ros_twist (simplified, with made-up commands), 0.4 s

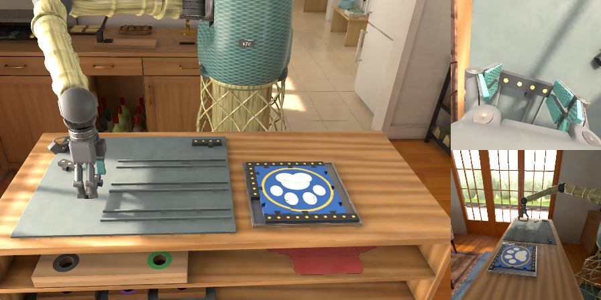R 831 -413 67, 1 -1 -100, -100 -9 -1, 94. Base. Camera 1680 -42 725, -85 -1 -53, -3 100 2

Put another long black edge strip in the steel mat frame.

twist: {linear: {x: 0.010, y: 0.204, z: 0.027}, angular: {x: 0.00, y: 0.00, z: 0.00}}
gripper: {position: 0.085}
cmd_vel: {linear: {x: 0.000, y: 0.000}, angular: {z: 0.000}}
